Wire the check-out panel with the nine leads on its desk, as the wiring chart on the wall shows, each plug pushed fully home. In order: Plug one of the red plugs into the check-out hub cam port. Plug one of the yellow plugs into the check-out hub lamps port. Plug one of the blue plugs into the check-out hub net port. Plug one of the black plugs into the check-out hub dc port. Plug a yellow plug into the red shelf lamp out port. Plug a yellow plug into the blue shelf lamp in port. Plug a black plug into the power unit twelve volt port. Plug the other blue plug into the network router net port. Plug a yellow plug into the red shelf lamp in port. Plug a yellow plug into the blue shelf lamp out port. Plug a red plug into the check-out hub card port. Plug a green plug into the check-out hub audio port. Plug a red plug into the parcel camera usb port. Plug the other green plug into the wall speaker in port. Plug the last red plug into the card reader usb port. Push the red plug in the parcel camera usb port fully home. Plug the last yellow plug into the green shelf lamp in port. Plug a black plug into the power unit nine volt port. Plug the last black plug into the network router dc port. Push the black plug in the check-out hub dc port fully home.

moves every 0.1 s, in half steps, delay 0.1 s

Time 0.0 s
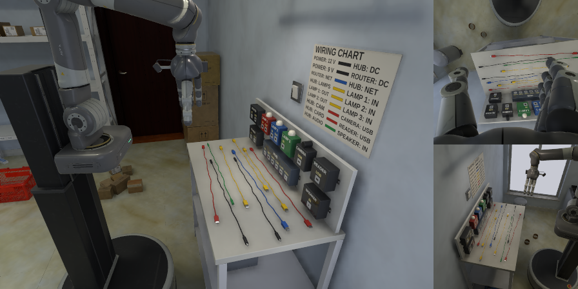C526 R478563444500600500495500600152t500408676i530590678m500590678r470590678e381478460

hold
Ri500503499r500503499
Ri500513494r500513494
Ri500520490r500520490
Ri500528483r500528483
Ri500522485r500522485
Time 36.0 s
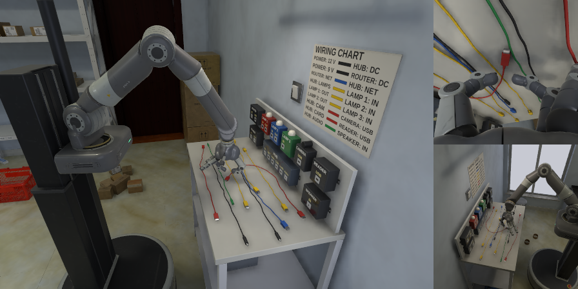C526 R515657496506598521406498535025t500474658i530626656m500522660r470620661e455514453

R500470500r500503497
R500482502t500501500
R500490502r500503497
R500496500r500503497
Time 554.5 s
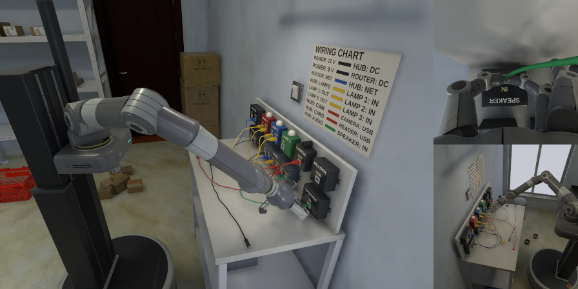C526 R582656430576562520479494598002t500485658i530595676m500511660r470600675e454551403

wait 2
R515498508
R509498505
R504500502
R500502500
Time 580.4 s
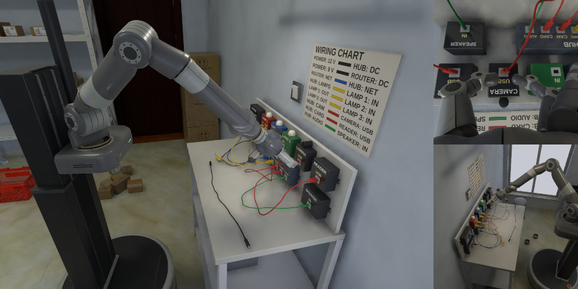C526 R573619457575563521478494597024t500475658i530625657m500522660r470625657e447511431

R508520499500500498500e515510520
R504514502e509508511
R502510502e507504505
Re504502503
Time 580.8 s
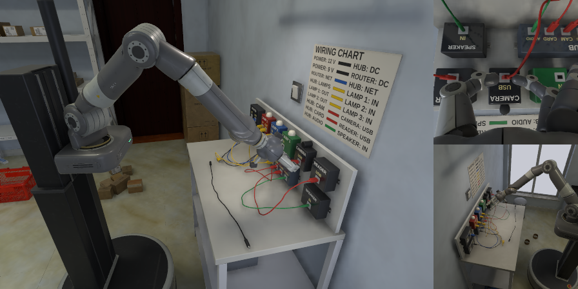C526 R575623457576562521478494597024t500475658i530625657m500522660r470625657e450513436

hold
hold
Rt500501500m500499500
Rt500505500m500495500
hold
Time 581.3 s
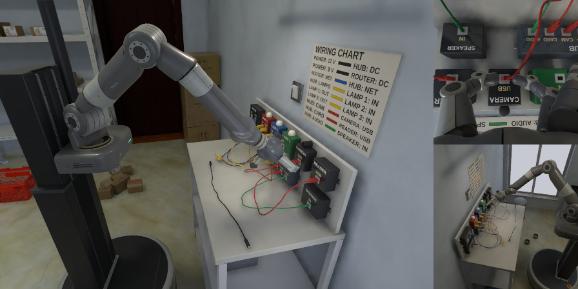C526 R575623457576562521478495597023t500475658i530625657m500522660r470625657e450513436

Rt500505500m500495500
Rm500500499
Rt500503500
Rt500503500
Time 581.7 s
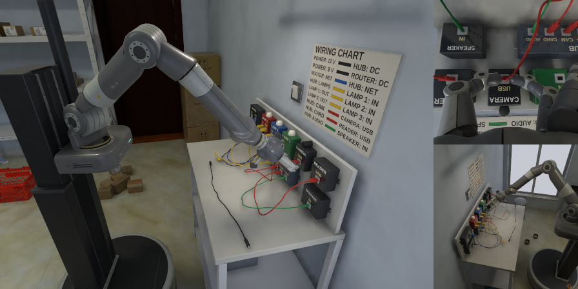C526 R575623457576562521478495597014t500481658i530625657m500518661r470625657e450513436

Rt500504500
Rt500504500
Rt500504500
Rt500504500
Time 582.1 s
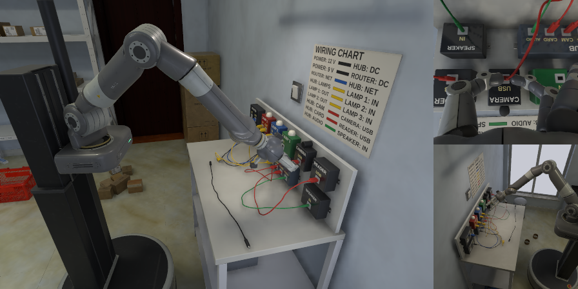C526 R575623457576562521478495597011t500485658i530625657m500519660r470625657e450513436

Rt500500499m500498499
Rt500505496i500497503m500488495r500497503
Rt500510493i500493506m500479489r500493506
Rt500513491i500493506m500476486r500491508
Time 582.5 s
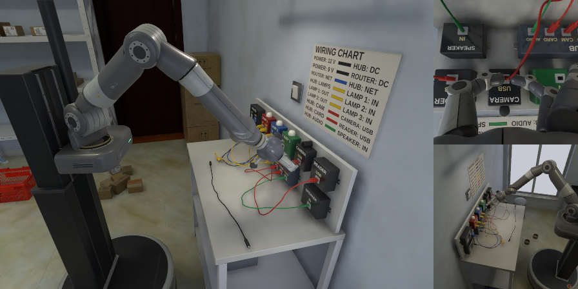C526 R575623457576562521478495597010t500485658i530624658m500519660r470623658e450513436

Ri500492506m500477486r500492506
R500500500t500515490i500492506m500476486r500492506
Ri500492506r500493505
Ri500492505
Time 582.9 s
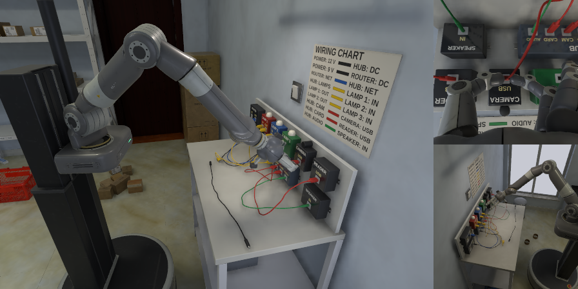C526 R575623457576562521478495597010t500485658i530614666m500518660r470610669e450513436

Ri500497502r500506496
Ri500511491r500506496
hold
Ri500513490r500505496
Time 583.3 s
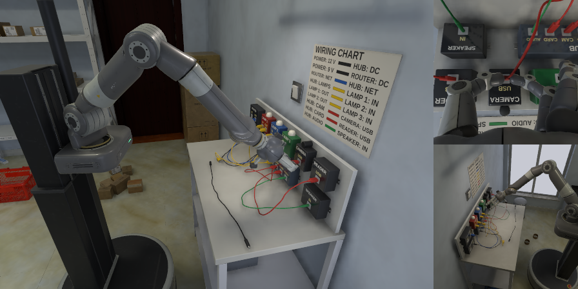C526 R575623457576562521478495597010t500485659i530614665m500518660r470611668e450513436

Ri500508493r500505496
Ri500506495r500505496
hold
Rr500505496
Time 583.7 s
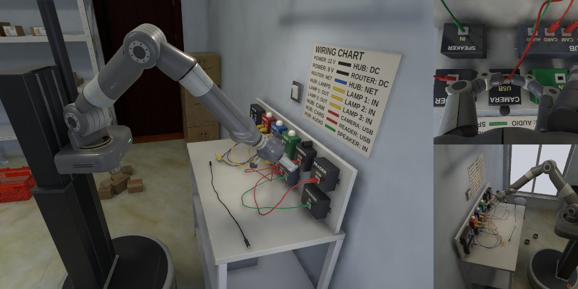C526 R575623457576562521478495597010t500485659i530627655m500518660r470614666e450513436

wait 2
Rr500505496
hold
Rr500505496
Rr500505496
